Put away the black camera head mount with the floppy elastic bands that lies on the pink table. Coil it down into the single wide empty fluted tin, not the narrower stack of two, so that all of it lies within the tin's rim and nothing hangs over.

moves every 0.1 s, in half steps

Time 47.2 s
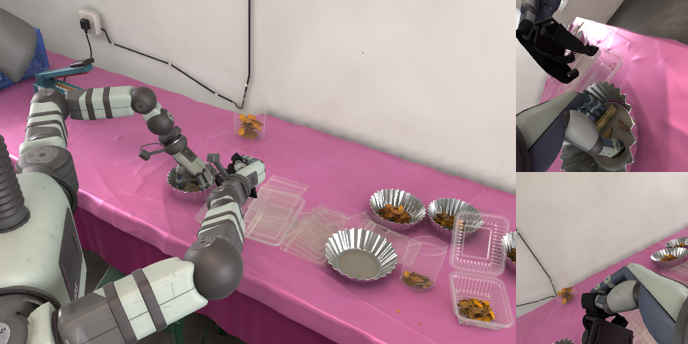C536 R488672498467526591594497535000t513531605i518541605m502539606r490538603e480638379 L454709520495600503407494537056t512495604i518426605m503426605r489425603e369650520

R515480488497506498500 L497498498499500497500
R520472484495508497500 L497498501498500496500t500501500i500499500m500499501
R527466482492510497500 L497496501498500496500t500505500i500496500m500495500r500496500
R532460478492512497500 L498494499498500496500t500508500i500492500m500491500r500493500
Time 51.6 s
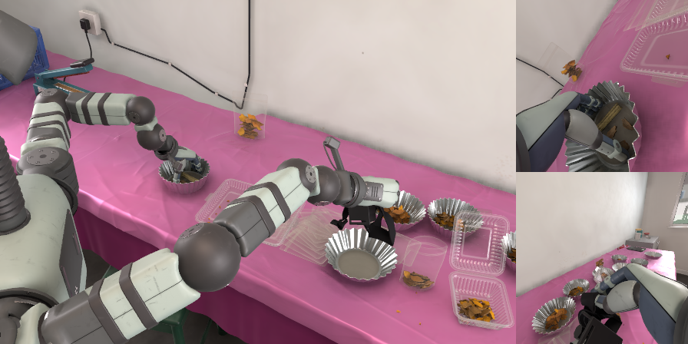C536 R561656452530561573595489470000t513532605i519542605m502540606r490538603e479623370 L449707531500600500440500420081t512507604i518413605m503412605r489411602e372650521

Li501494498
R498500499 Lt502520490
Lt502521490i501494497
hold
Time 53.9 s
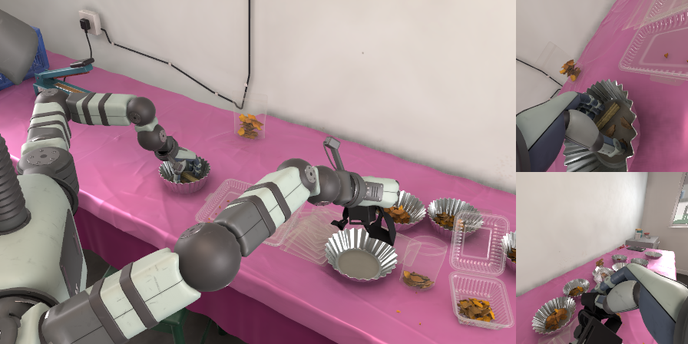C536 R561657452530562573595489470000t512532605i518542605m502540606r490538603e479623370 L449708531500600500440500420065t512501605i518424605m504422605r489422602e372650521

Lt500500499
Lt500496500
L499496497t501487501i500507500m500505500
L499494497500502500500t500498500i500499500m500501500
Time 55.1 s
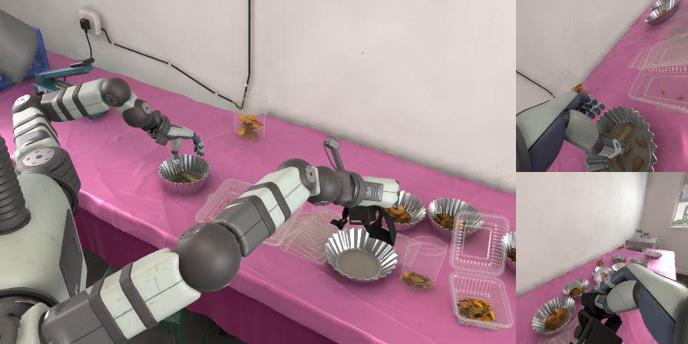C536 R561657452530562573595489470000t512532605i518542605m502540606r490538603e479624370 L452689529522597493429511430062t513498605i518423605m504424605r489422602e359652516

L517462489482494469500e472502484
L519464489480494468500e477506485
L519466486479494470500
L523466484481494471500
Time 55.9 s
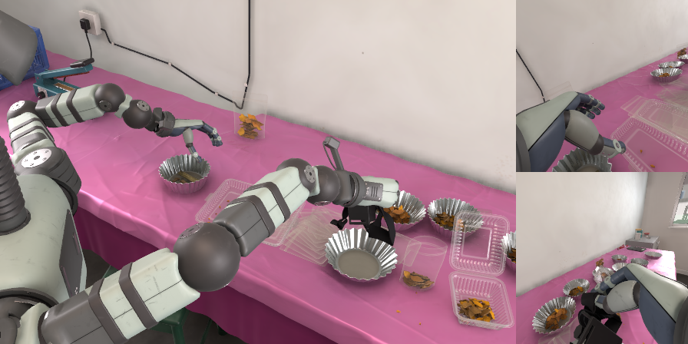C536 R561657452530562573595489470000t512532605i518542605m502540606r490538603e479624370 L468677518557578474440518422062t513498605i518423605m504424605r489422602e356655515

L571492429491500492500
L575494427493500493500
L577496424493500493500
L577496424493500493500
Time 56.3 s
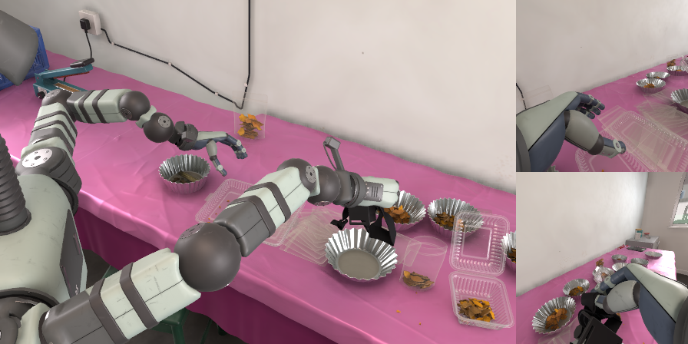C536 R561657452530562573595489470000t512532605i518542605m502540606r490538603e479624370 L485675502561573469441516421062t513498605i518423605m504424605r489422602e375651522

L577494424494500491500
L577496424494500491500
L577496424493502493500
L577496424493502493500
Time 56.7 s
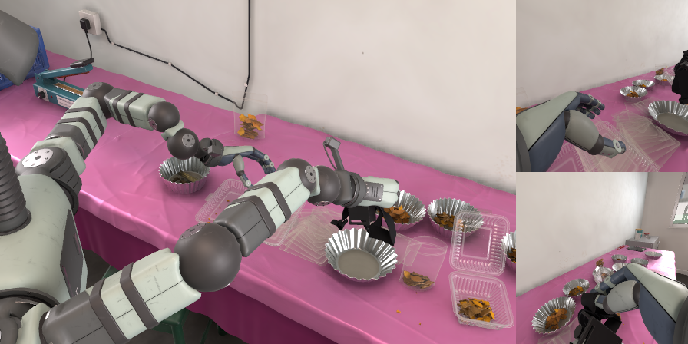C536 R561657452530562573595489470000t512532605i518542605m502540606r490538603e479624370 L503675486565567465441516421062t513498605i518423605m504424605r489422602e400646523

L577494424493500493500
L577494424494500494500e613494467
L577494424494500494500
L574496424493500493500
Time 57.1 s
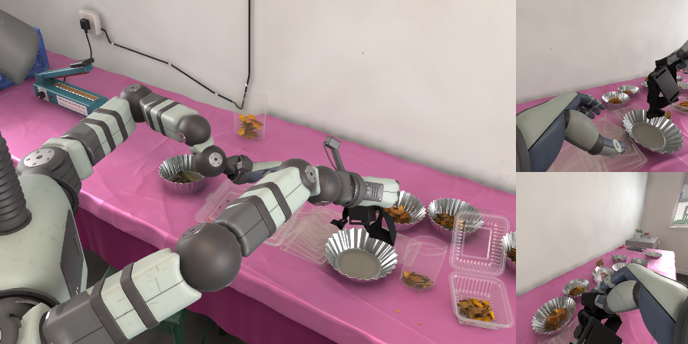C536 R561657452530562573595489470000t512532605i518542605m502540606r490538603e479623370 L520674469568562461441514420062t513498605i518423605m504424605r489422602e424644517

L567494431494500491500
L559494440496500492500
L543496457496502495500
L527498470
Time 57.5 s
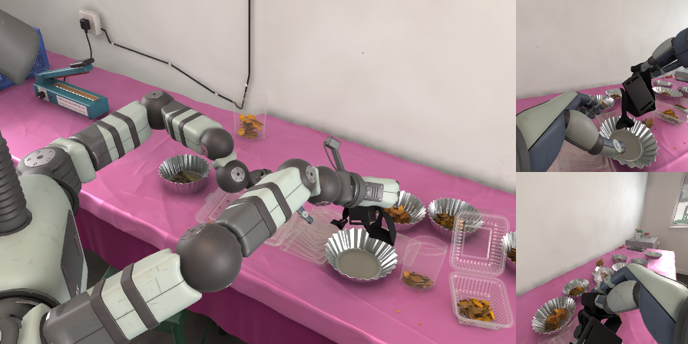C536 R561657452530562573595489470000t512532605i518542605m502540606r490538603e479623370 L532673458570558459441514420062t513498605i518423605m504424605r489422602e438644508

L513498484
L503496492
hold
hold
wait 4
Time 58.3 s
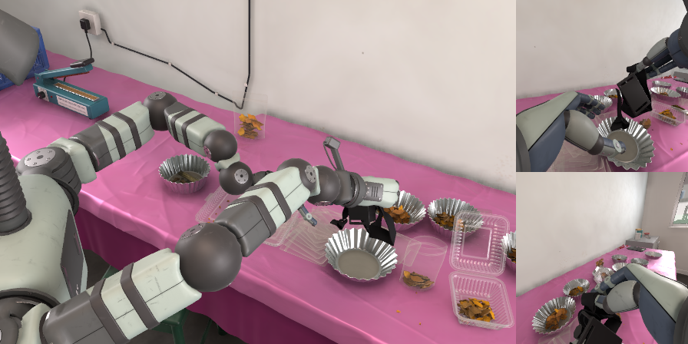C536 R561657452530562573595489470000t512532605i518542605m502540606r490538603e479623370 L533673457570558458441514420062t513498605i518423605m504424605r489422602e440644506

L502502497
L509506494e506514494
L519512489498498499500
L528516487
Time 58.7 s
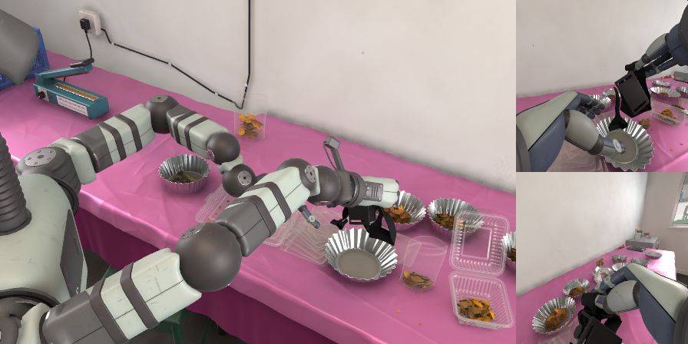C536 R561657452530562573595489470000t512532605i518542605m502540606r490538603e479623370 L535675456570558458442514420062t513498605i518423605m504424605r489422602e441645505

L530518487501498498500
L529518488
L523512491
L513508494
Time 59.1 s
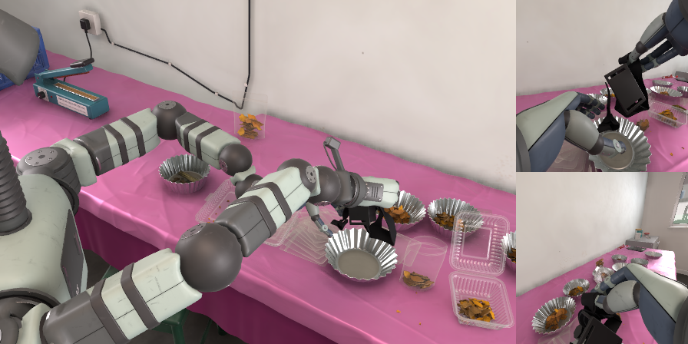C536 R561657452530562573595489470000t512532605i518542605m502540606r490538603e479623370 L542679454571557459442514420062t513498605i518423605m504424605r489422602e445647502

hold
hold
hold
Li500501500m500501500r500501500
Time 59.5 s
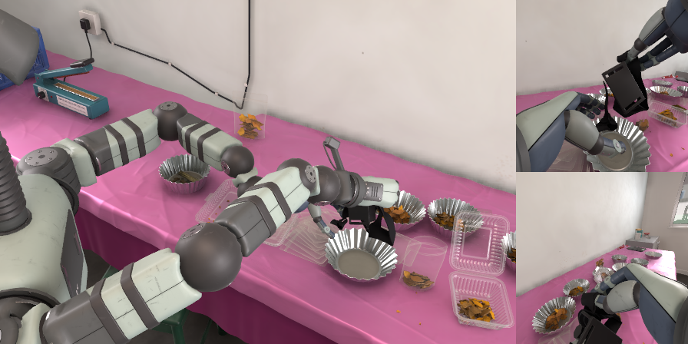C536 R561657452530562573595489470000t512532605i518542605m502540606r490538603e479623370 L543679454571557459442514420062t513498605i518423605m504424605r489422602e446647501

Lt500496500i500505500m500504500r500505500
Lt500495500m500505500r500506500
Li500505500m500505500r500506500
Lt500496500i500505500m500505500r500505500
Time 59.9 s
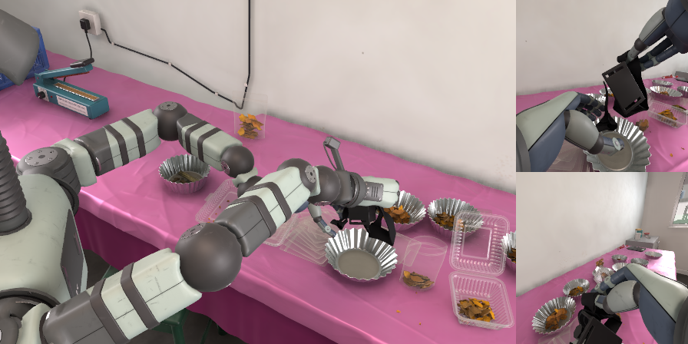C536 R561657452530562573595489470000t512532605i518542605m502540606r490538603e479623370 L543679454571557459442514420052t513493605i518429605m504429605r490429602e446647501

Lt500496500i500505500m500505500r500505500
Lt500496500i500505500m500505500r500505500
Lt500496500i500505500m500505500r500505500
Lt500496500i500505500m500505500r500505500
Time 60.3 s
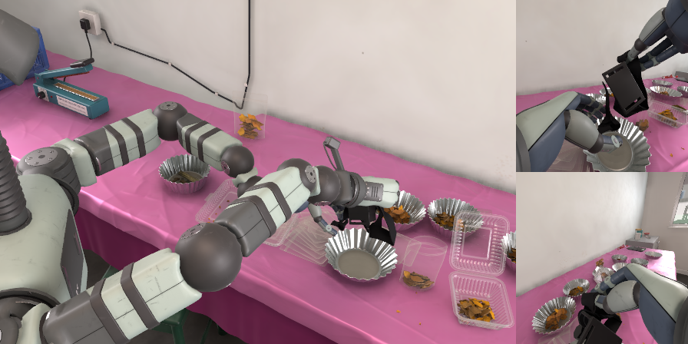C536 R561657452530562573595489470000t512532605i518542605m502540606r490538603e479623370 L543679454571557459442514420041t513489605i518435605m504435605r490435602e446647501

Lt500496500i500505500m500505500r500505500
Lt500496500i500505500m500505500r500505500
Lt500496500i500505500m500504500r500504500
Lt500496500i500505500m500505500r500504500
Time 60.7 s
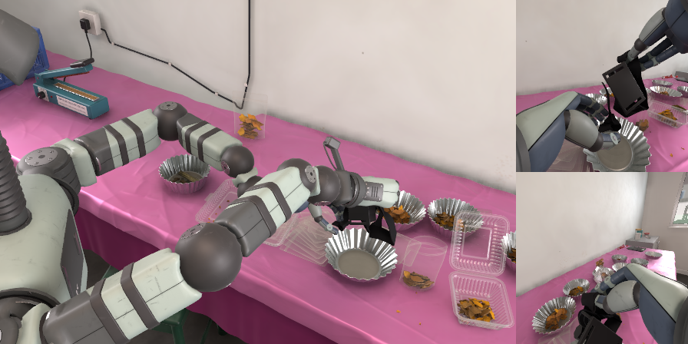C536 R561657452530562573595489470000t512532605i518542605m502540606r490538603e479623370 L543679454571557459442514420031t513484605i517441605m504441605r490440602e446647501

Lt500495500i500505500m500504500r500504500
Lt500495500i500505500m500504500r500504500
Lt500495500i500505500m500505500r500504500
Lt500495500i500505500r500504500
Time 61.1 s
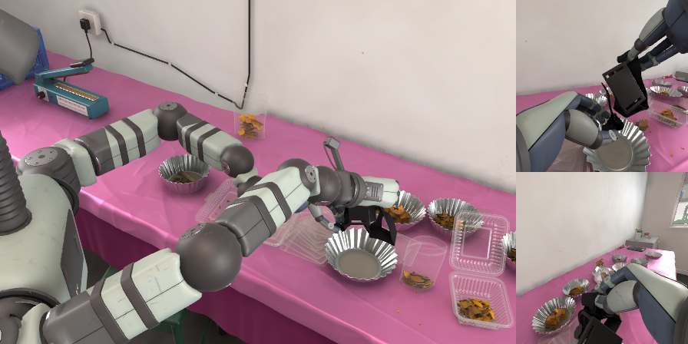C536 R561657452530562573595489470000t512532605i518542605m502540606r490538603e479623370 L543679454571557459442514420020t513479605i517447605m504446605r490445602e446647501

Lt500495500i500505500m500505500r500504500
Lt500495500i500505500m500505500r500504500
Lt500495500i500505500r500504500
Lt500495500i500505500m499505500r500504500
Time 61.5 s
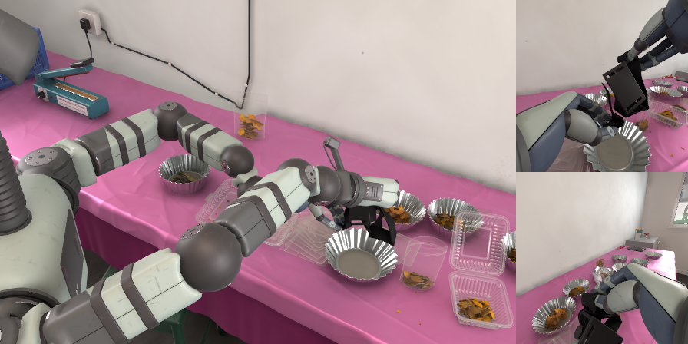C536 R561657452530562573595489470000t512532605i518542605m502540606r490538603e479623370 L543679454571557459442514420009t513473605i517453606m504451605r490450602e446647501

Lt500495500i500506500m499505500r500504500
Lt500494500i500506500m500505500r500504500
Lt500494500i500507499m500505500r500504500
Lt500494500i500506498m500506500r500505500
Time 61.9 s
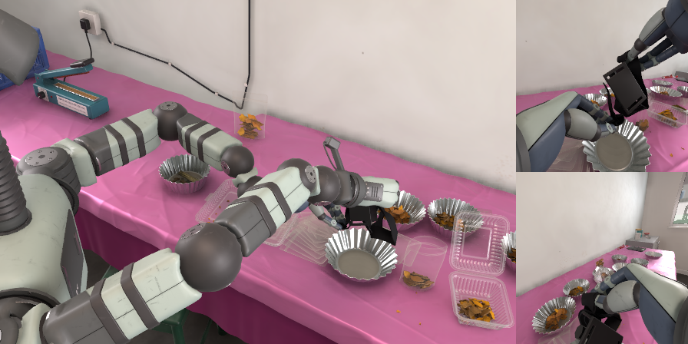C536 R561657452530562573595489470000t512532605i518542605m502540606r490538603e479623370 L543679454571557459442514420001t513470606i518457606m503456606r490455602e446647501

Lt499492499m500506499r500505500
Lt500487496i499507497m501504498r500506500
Lt502472488i498515493m501508495r500505500
Lt504462479i497522488m501511493
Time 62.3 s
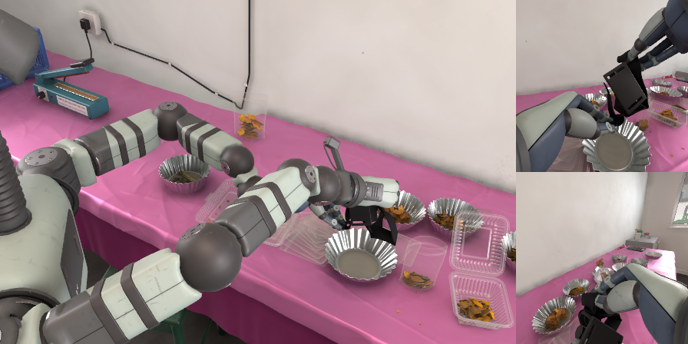C536 R561657452530562573595489470000t512532605i518542605m502540606r490538603e479623370 L543679454571557459442514420000t513469606i518458605m503459605r489461602e446647501

Lt505461477i497523487
Lt505462478
Lt505462478m500511494
hold
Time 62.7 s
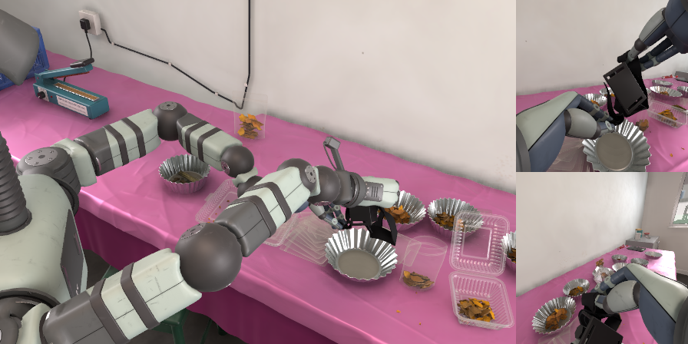C536 R561657452530562573595489470000t512532605i518542605m502540606r490538603e479623370 L543679454571557459442514420000t513468605i518458606m504459605r490462602e445647501

hold
hold
hold
hold
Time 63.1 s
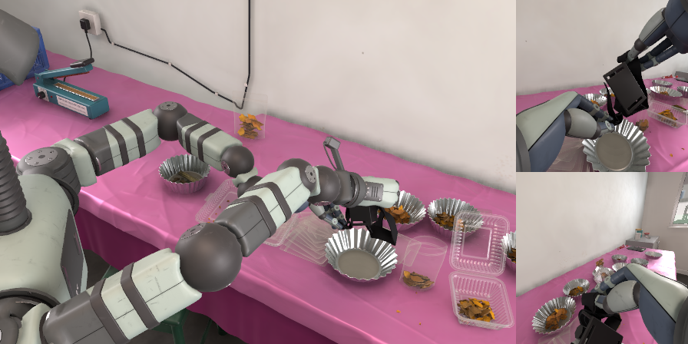C536 R561657452530562573595489470000t512532605i518542605m502540606r490538603e479623370 L543679454571557459442514420000t513467605i518457606m503460605r490462602e446647501

hold
hold
hold
hold
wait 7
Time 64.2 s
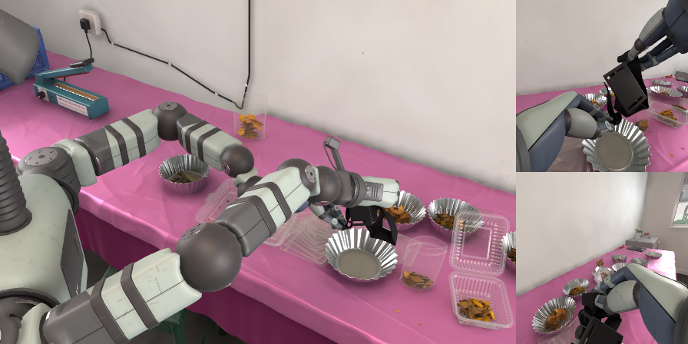C536 R561657452530562573595489470000t512532605i518542605m502540606r490538603e479623370 L543679454571557459442514420000t513467605i518457606m503460605r490462602e446647501

hold
hold
hold
hold
hold
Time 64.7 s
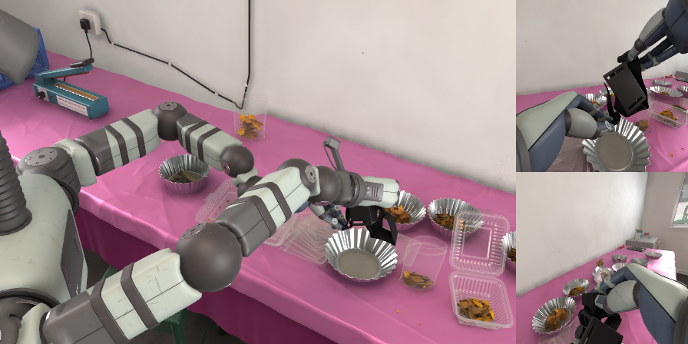C536 R561657452530562573595489470000t512532605i518542605m502540606r490538603e479623370 L543679454571557459442514420000t513467605i518457606m503460605r490462602e446647501

hold
hold
hold
hold
R498498496500498500500 L496494502
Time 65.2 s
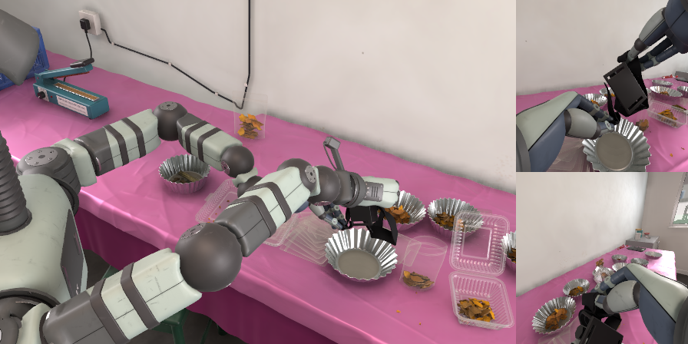C536 R561657452530562573595489470000t512532605i518542605m502540606r490538603e479623370 L543679454571557459442514420000t512467605i518457606m503460605r490462602e446647501

R499500494503496499500 L493488507
R500500493506492499500 L488480514
R498502492507488497500 L487472520
R499504490509486497500 L485464526
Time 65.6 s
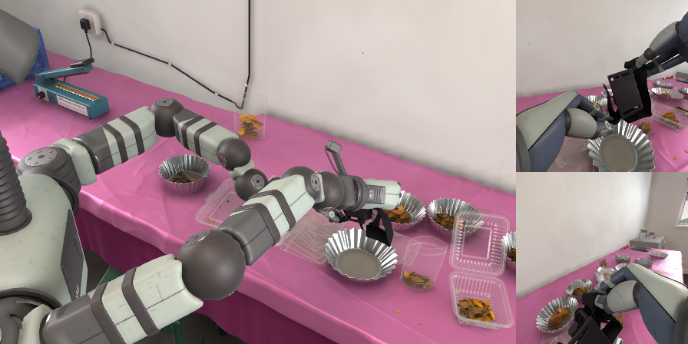C536 R561657451527559576596489475000t512532605i518542605m502540606r490538603e481624366 L541676457571557459442514419000t512467605i518457606m503460605r490462602e443646504

R499506490509482497500 L486456529
R499506490511482498500 L490450527
R499504490511482498500 L495444523
R500506493509482497500 L501440517e497484501
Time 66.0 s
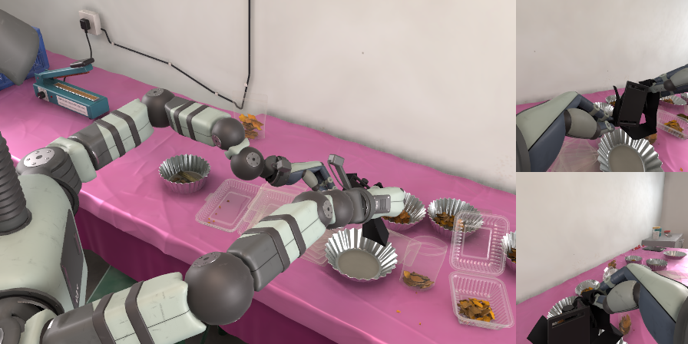C536 R561658450517552583598489487000t513532605i518542605m502540606r490538603e484627358 L539665463571557459442514420000t512467605i518457606m503460605r490462602e439641507

R500508493508484498500 L507436514e501482496
R497508493508488498500 L512438508502500501500
R497508493506492499500 L513440502
R495508497 L515444491502500504500
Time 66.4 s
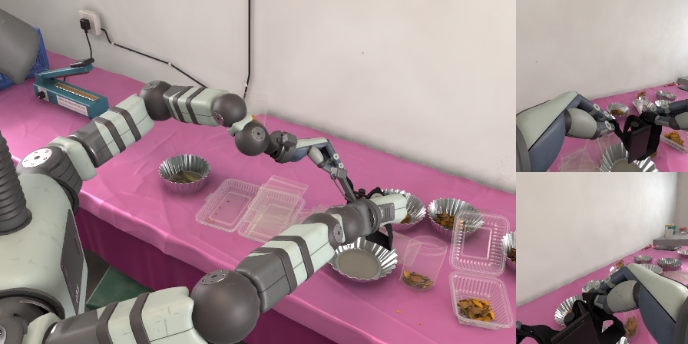C536 R561660449510548587599488495000t513532605i518542605m502540606r490538603e486630354 L541652465571558459442514420000t513467605i518457606m503460605r490462602e440635505

R496508499501498498500 L518448488504498505500
R496510499 L522452485506498506500
R494510498 L524452482506500506500
R494510498 L524452482504500505500
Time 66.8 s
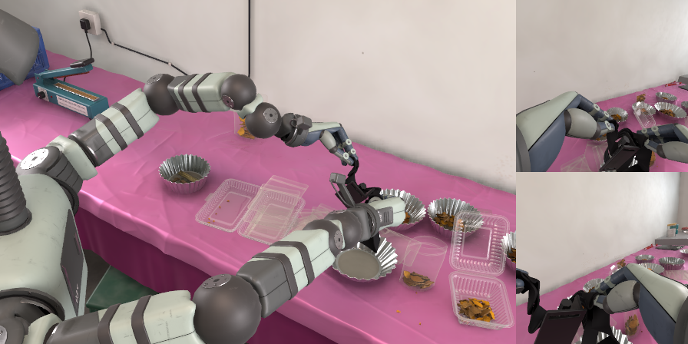C536 R560662449509547588599487496000t513532605i518542605m502539606r490538603e486631354 L546642462568562461442514420000t513467605i518457606m503460605r490462602e444628497

R494510498 L522452481504500505500
R496508499 L518458483504500505500
R496506499 L514466486504500505500
R496504499 L509476489
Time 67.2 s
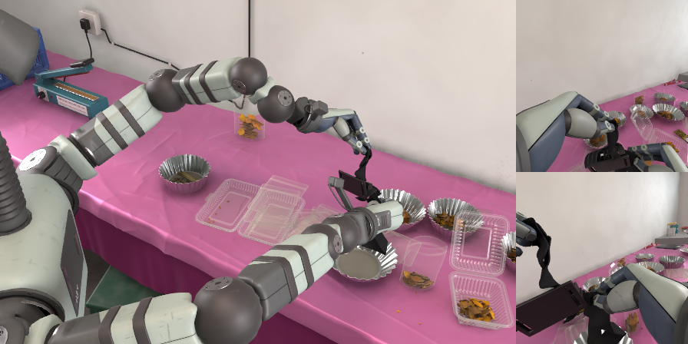C536 R560665450509547588599487496000t513532605i518542605m502539606r490538603e486632354 L550634459565566463441513420000t513467605i518457606m503460605r490462602e448621489

R496502499 L507482493502500501500
hold
L498496499
hold
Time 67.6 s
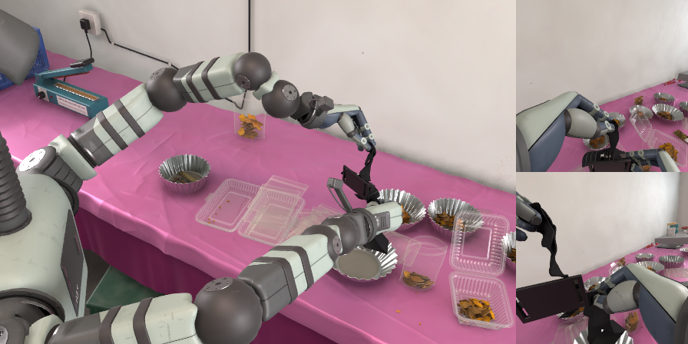C536 R560665450509547588599487496000t513532605i518542605m502539606r490538603e486633354 L551632458565567463441513420000t513467605i518457606m503460605r490462602e449620486

hold
hold
hold
R496498499 L496500499
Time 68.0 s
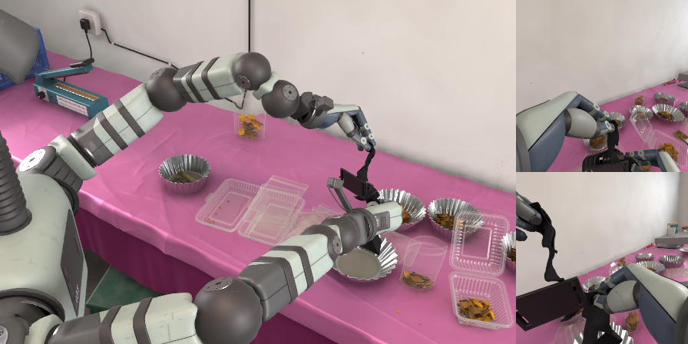C536 R560665450509547588599487496000t513532605i518542605m502539606r490538603e486633354 L551632458565567463441513420000t513467605i518457606m503460605r490462602e449620486

hold
hold
hold
hold
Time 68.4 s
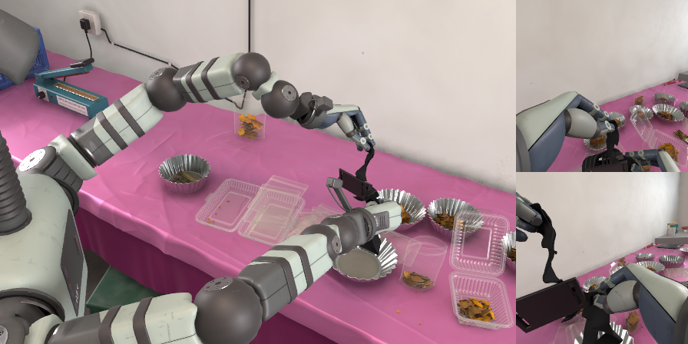C536 R559665450509547588599487496000t513532605i518542605m502539606r490538603e486632354 L551632458565567463441513420000t513467605i518457606m503460605r490462602e449620486

hold
hold
hold
hold
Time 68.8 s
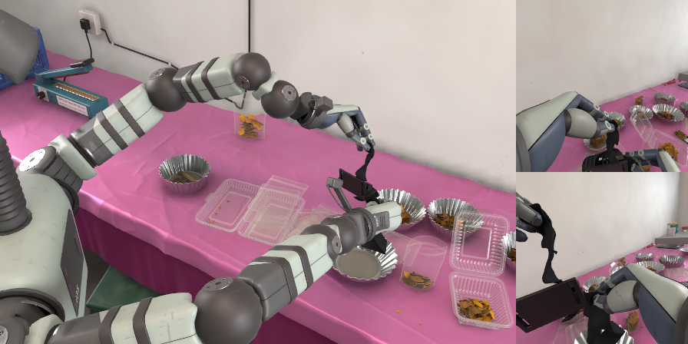C536 R559665450509547588599487496000t513532605i518542605m502539606r490538603e486632354 L551632458565567463441513420000t513467605i518457606m503460605r490462602e449620486

hold
hold
hold
hold
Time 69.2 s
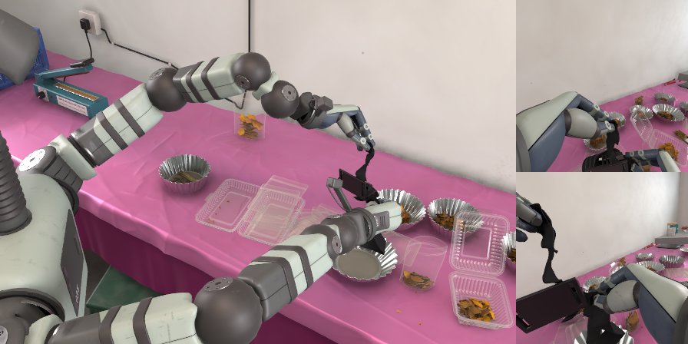C536 R559665450509547588599487496000t513532605i518542605m502539606r490538603e486632354 L551632458565567463441513420000t513467605i518457606m503460605r490462602e449620486

hold
hold
hold
hold
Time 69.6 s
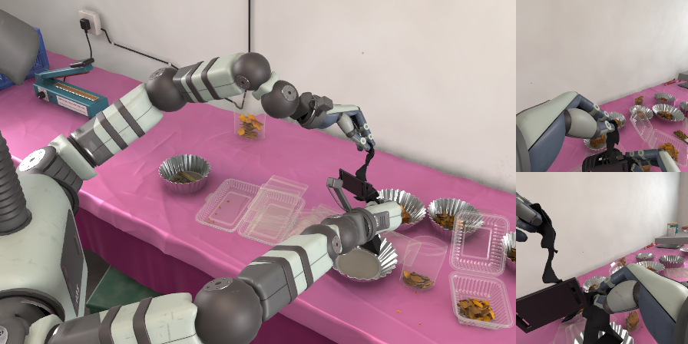C536 R559665450509547588599487496000t513532605i518542605m502539606r490538603e486632354 L551632458565567463441513420000t513467605i518457606m503460605r490462602e449620486

hold
hold
hold
hold
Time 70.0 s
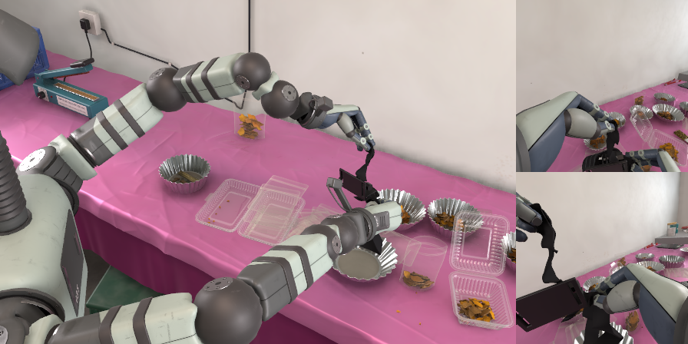C536 R559665450509547588599487496000t513532605i518542605m502539606r490538603e486632354 L551632458565567463441513420000t513467605i518457606m503460605r490462602e449620486

hold
hold
hold
hold
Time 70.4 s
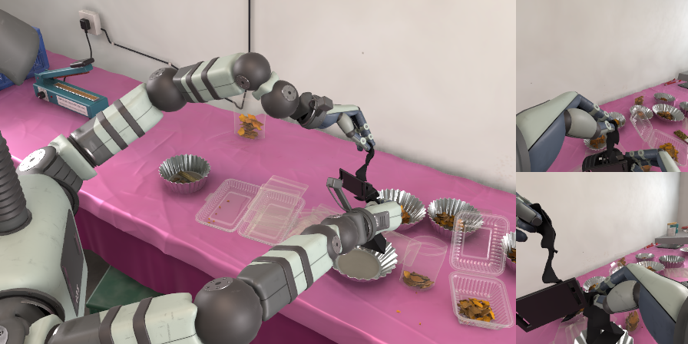C536 R559665450509547588599487496000t513532605i518542605m502539606r490538603e486632354 L551632458565567463441513420000t513467605i518457606m503460605r490462602e449620486

hold
hold
hold
hold
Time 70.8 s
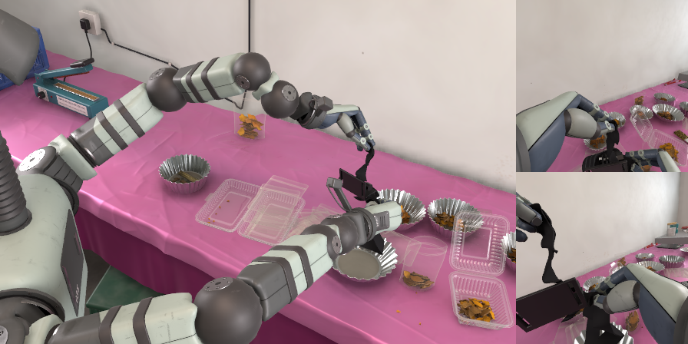C536 R559665450509547588599487496000t513532605i518542605m502539606r490538603e486632354 L551632458565567463441513420000t513467605i518457606m503460605r490462602e449620486

hold
hold
hold
hold
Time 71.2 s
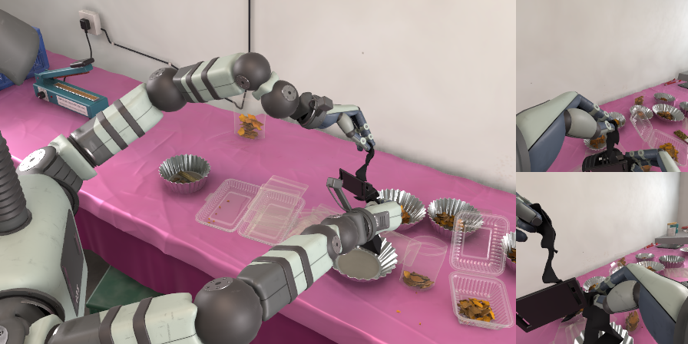C536 R559665450509547588599487496000t513532605i518542605m502539606r490538603e486632354 L551632458565567463441513420000t513467605i518457606m503460605r490462602e449620486

Li496524487
hold
hold
hold
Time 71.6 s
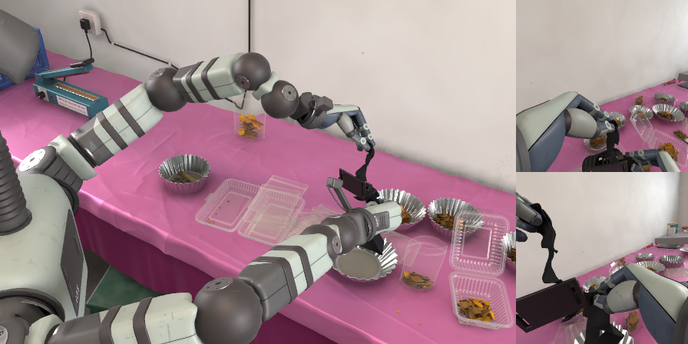C536 R559665450509547588599487496000t513532605i518542605m502539606r490538603e486632354 L551632458565567463441513420000t513467605i519458606m503460605r490462602e449620486

hold
Rt505534482i497480489m502490494r500501500
Rt503520491i498491495m501499497r499507500
Rt501499498i500509500m500512499r499513500
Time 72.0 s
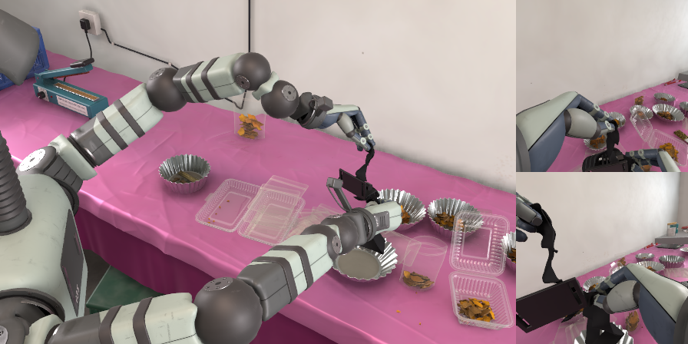C536 R559665450509547588599487496000t513532605i518542605m503541606r490540602e486632354 L551632458565567463441513420000t513467605i519458606m503460605r490462602e449620486

Rt500488500i500515501m500516500r499520501
Rt501485500i501517500m501514499r500514500
Rt500487501m501511500r501508499
Rt500495500i500504499m500505500r501503499
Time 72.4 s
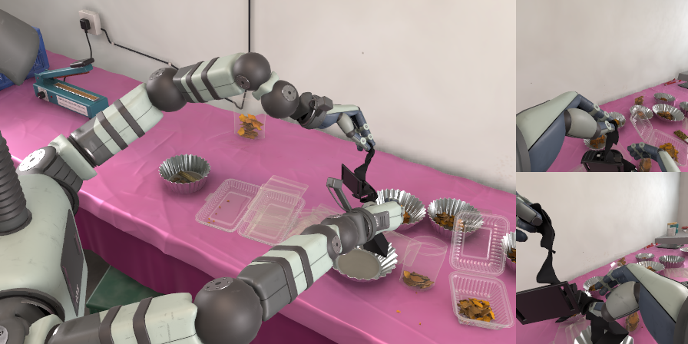C536 R559665450509547588599487496025t513520604i518559606m504557605r489558602e486633354 L551632458565567463441513420000t513467605i519458606m503460605r490462602e449620486

hold
R498496496i499500500m500501500r500502500
R497496491t500496500i500504500m500504500r500505500
R495496482t500492500i500508500m500508500r500508500
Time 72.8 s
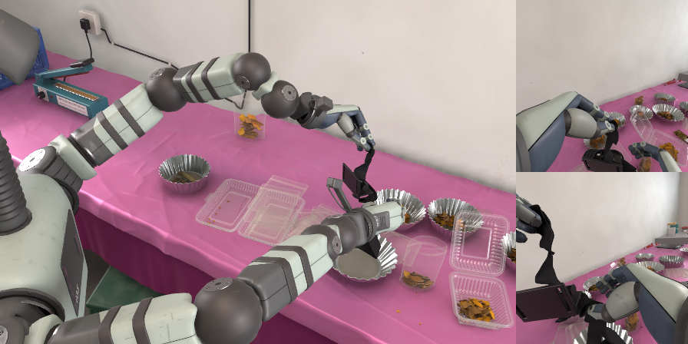C536 R559665449509547588599487496029t512519604i517560605m503560605r490560602e486632353 L551632459565567463441513420000t513467605i519457606m503460605r490462602e449620486

R495494471t500489500i500510500m500510500r500510500
R493492460t500488500i500511500m500511500r500511500
R488492449499502502500t501489500i500509500m500510500r500510500
R479488441496506502500t501500500i500499500m500499500r500499500
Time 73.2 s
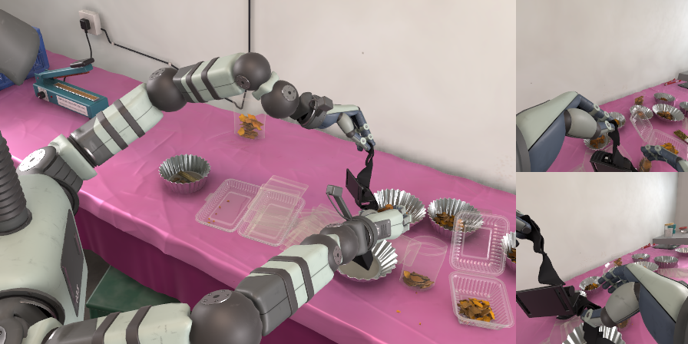C536 R558664441510548587599488496054t512506604i518573605m503573605r490573602e486630345 L551632458565567463441513420000t513467605i519457606m503460605r490462602e449620487

R469484434494510501500t501500500i500499500m500499500r500499500
R461482429492514502500t500498500i500503500m500502500r500502500e482472433
R454478424491516503500t500493500i500508500m500508500r500508500e476468434
R449476421491518503500t500490500i500511500m500511500r500511500
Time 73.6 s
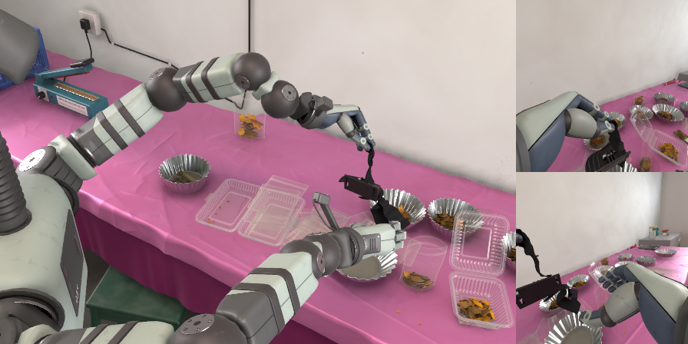C536 R551660426517552583598489487059t513504604i518575605m503575605r489575602e482622330 L551632458565567463441513420000t513467605i519457606m503460605r490462602e449620487

R446476421489520502500t500489500i500511500m500512500r500511500
R450478426488520504500t500489499m500511500r500508500
R455480437489516505500i500506499r500507500
R464484450491512503500r500505500
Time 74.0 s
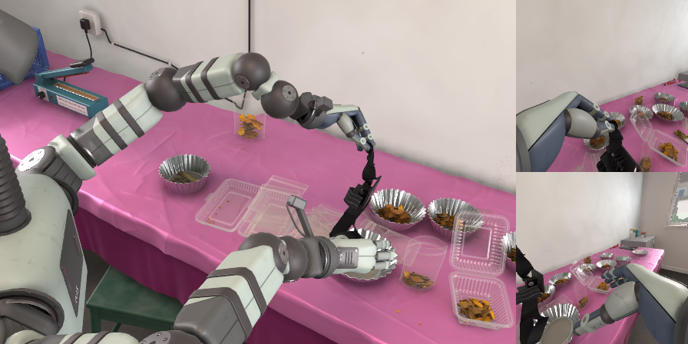C536 R541656410527559576596489474081t513491604i518587605m503588606r489587602e474614319 L551632458565567463441513420000t513467605i519457606m503460605r490462602e449620487

R475488465494510501500
R485494478497506501500
hold
hold
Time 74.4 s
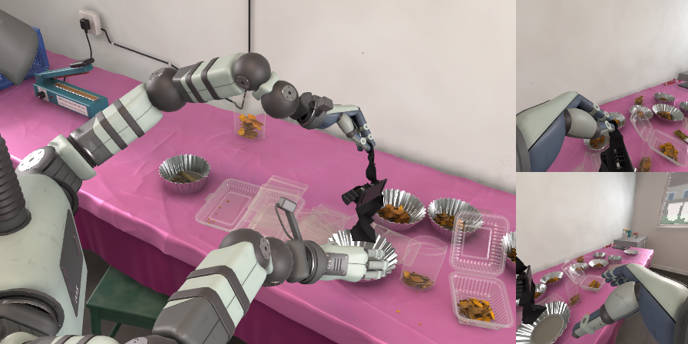C536 R537655404531561573595489469081t513490603i518588604m503589605r489590602e471612317 L551632458565567463441513420000t513467605i519457606m503460605r490462602e449620486

R497498501
hold
hold
hold
